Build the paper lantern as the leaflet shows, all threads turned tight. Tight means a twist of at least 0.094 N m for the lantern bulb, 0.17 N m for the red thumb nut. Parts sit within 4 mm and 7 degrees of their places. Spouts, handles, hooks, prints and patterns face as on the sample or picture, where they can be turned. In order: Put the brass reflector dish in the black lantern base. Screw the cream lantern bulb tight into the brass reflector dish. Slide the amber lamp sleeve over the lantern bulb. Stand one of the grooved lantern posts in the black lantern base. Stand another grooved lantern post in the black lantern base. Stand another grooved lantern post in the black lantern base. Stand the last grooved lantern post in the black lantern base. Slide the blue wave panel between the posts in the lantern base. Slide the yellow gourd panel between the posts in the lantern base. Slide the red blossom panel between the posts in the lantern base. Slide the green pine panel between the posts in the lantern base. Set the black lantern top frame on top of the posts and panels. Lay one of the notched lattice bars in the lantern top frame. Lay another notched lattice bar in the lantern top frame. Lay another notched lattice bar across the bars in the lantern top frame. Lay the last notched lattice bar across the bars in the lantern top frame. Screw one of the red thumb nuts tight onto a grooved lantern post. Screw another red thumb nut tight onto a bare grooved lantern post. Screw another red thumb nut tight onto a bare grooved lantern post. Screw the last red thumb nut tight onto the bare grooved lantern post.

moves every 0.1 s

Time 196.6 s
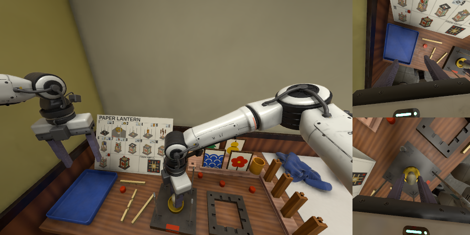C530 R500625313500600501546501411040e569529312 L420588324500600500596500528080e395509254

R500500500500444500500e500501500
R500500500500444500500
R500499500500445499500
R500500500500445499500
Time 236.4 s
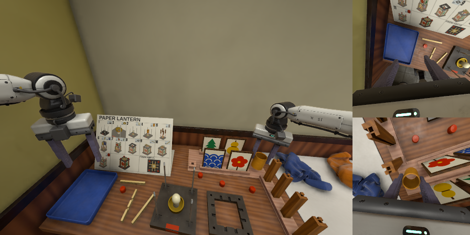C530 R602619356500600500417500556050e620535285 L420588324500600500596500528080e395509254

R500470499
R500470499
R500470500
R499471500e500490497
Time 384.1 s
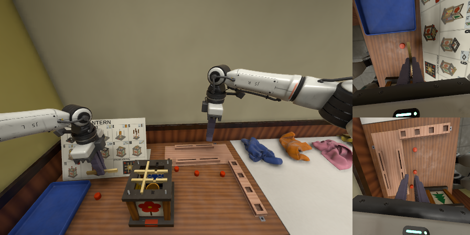C530 R536588356500600500481500402018e591524305 L424612332500600500488500599006e398526264

L519469495500486500500
L527467492499475500500e510475499
L535468490499471500500e514474500
L539471489500470500500e516476501
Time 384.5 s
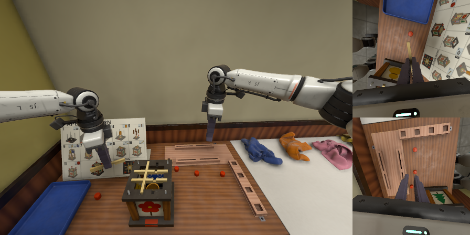C530 R536588356500600500481500402018e591524305 L438597328500600500453500588006e402515263

L543476488500468500500e519478502
L545480488500466500500e522479503
L547486487500465499500e525481504
L548492487500464499500
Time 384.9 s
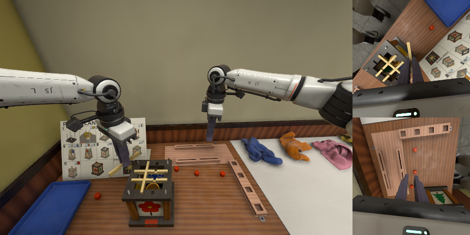C530 R536588356500600500481500402018e591524305 L458589323500600500415500553006e412506265

L549499487500464500500
L548503487500465500500
L540505488500469499500
L530504491500476499500
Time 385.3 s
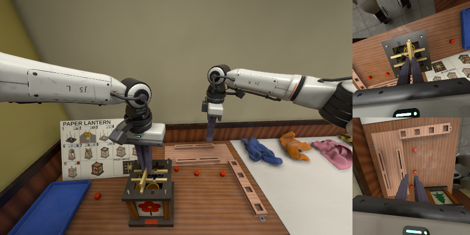C530 R536588356500600500481500402018e590524305 L477590317500600500400500506006e425501267

L516503495500487499500
hold
hold
hold
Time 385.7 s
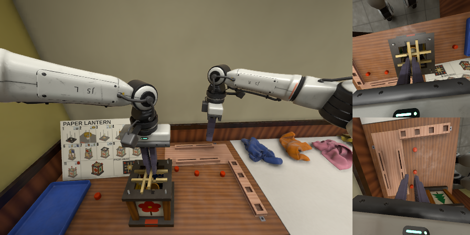C530 R536588356500600500481500402018e591524305 L480591317500600500400500499006e428500267

L504506501
L508511501
L505510501
L501507500
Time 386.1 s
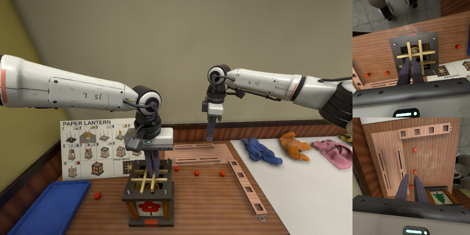C530 R536588356500600500481500402018e590524305 L482595317500600500400500499006e430502269

L500505500
L500504500
hold
L500501500
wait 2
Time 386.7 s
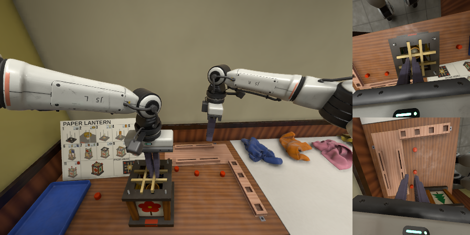C530 R536588356500600500481500402018e591524305 L482596317500600500400500499006e430503269

hold
L501501499
L500502499498500498500
L500503500498500497500
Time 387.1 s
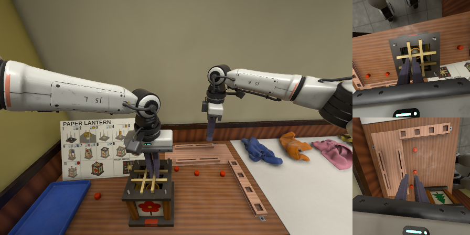C530 R536588356500600500481500402018e590524305 L482597317502600499400502499006e429503269

L500503500501500501500
L500502500503500506500
L501502500502500502500
L500503500499500495500
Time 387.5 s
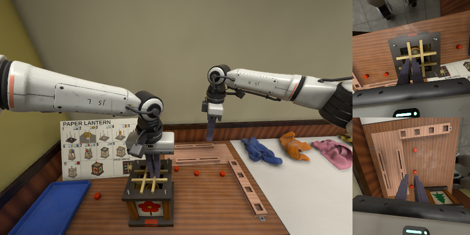C530 R536588356500600500481500402018e590524305 L482598317500600501400500499006e430503269

L498503500499500497500
L500502500500500501500
L501500500500500502500
hold
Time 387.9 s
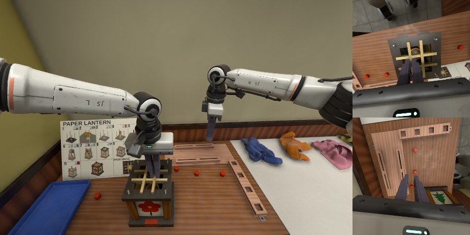C530 R536588356500600500481500402018e590524305 L482598317500600500400500499006e429504270

hold
hold
L500502500
L500504500
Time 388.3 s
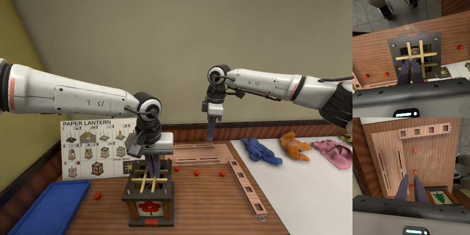C530 R536588356500600500481500402018e591524305 L482599317500600500400500499006e430504270

hold
hold
L500502500500500501511
L500501500
hold
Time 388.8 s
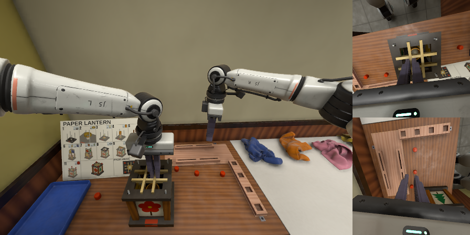C530 R536588356500600500481500402018e591524305 L482599317500600500400500499006e430504270

hold
hold
hold
hold
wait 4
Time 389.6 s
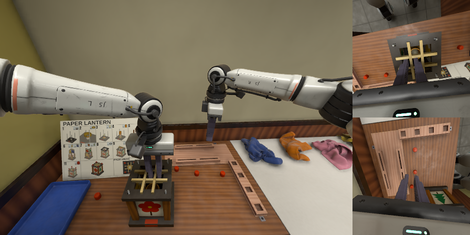C530 R536588356500600500481500402018e591524305 L482599317500600500400500499017e430504270

L499487500
L496475500500500500523e497487492
L481476502500498500500e487487489
L464483504500497500500e475492488
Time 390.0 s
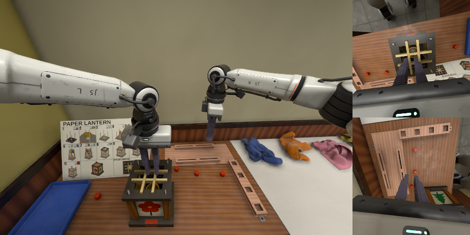C530 R536588356500600500481500402018e590524305 L478591317499600500400499498017e427500267

L454492504499496499500e469497488
L450501504499496500500
L451510504500496500500
L454517504500496500500
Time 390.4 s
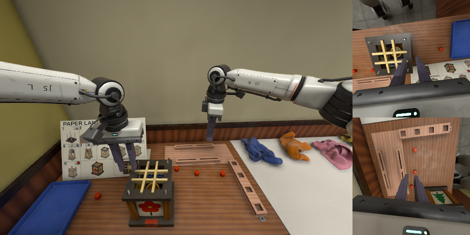C530 R536588356500600500481500402018e591524305 L457591319500600500400500491039e414500262

L457523504500496501500e472519497
L460529504500496501500e473525499
L463533504500497500500e475528499
L465536504500497500500e479527499
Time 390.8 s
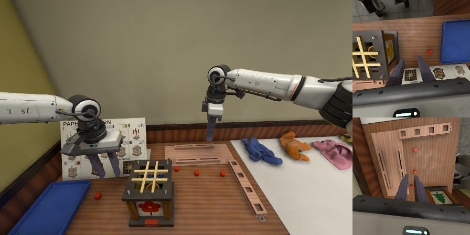C530 R536588356500600500481500402018e591524305 L439603321500600500401500486040e401510261

L468538503500497501500e482529499
L469539503500497501500e483531498
L470539503501497500500
L471538503501498500500
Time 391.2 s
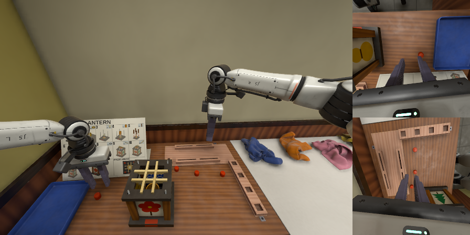C530 R536588356500600500481500402018e591524305 L425620322500600499402500481040e394523260

L475533503500498500500
L481525502e493522498
L489513501501499501500e494515498
L497504500
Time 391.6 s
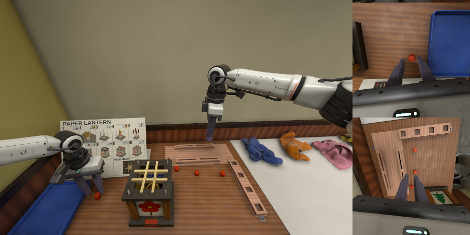C530 R536588356500600500481500402018e591524305 L416632322500600499402500479040e391532259

hold
hold
L500508500
L499517500
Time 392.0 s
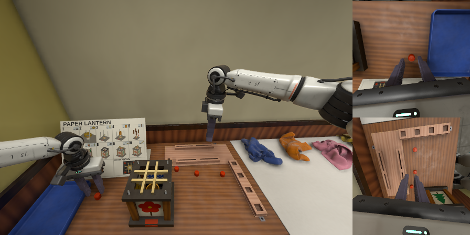C530 R536588356500600500481500402018e591525305 L416633323500600500402500479040e391533260

L499519500
L500517500
L501510500
hold
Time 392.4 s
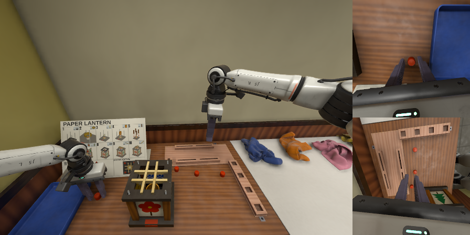C530 R536588356500600500481500402018e591525305 L416641322500600500402500479040e392537261

hold
L500500500500500500497
hold
hold
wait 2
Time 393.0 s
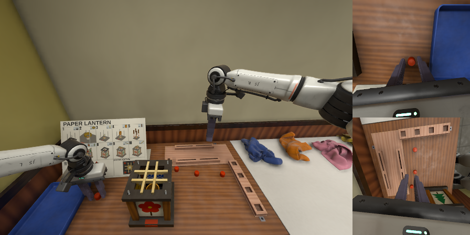C530 R536588356500600500481500402018e591525305 L416641323500600500402500479037e392537261

L500500500500500500497
hold
L500500500500500500497
hold
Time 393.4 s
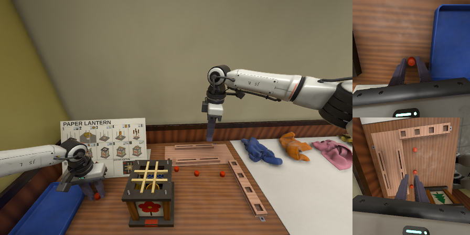C530 R536588356500600500481500402018e591525305 L416641323500600500402500479031e392537261

L500500500500500500497
hold
L500500500500500500497
hold
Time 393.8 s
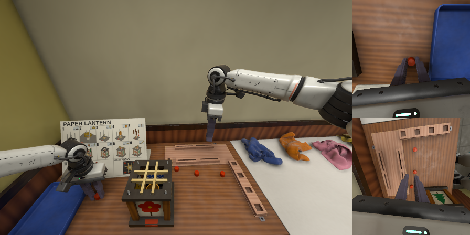C530 R536588356500600500481500402018e591525305 L416641323500600500402500479024e392537261

L500500500500500500497
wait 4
L505487499500495500500
L511474497500489500500
L519464493500481500500
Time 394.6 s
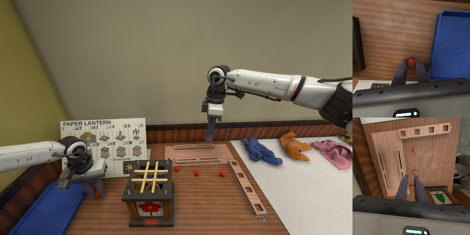C530 R536588356500600500481500402018e591524305 L418635322500600500404500471024e392534260

L526459490500475500500
L529456489500472500500
L530457489499471500500e508469497
L531458489499469499500e511469498
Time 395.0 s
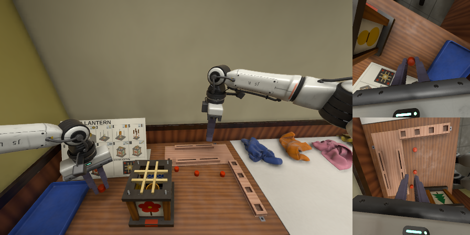C530 R536588356500600500481500402018e591524305 L431616318500600501424500435024e394520258

L532459489499468499500
L534461488499466500500
L536464487499464500500
L539468486500462500500
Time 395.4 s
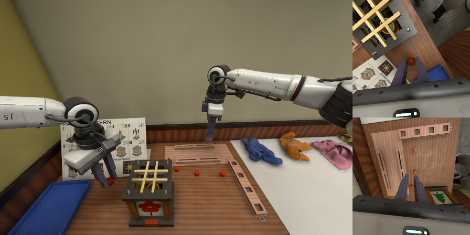C530 R536588356500600500481500402018e591524305 L446598312500600500467500406024e400507258

L540473486500460500500
L540477486500459500500
L537481486499461499500e528475499
L527495490499473499500e521485501
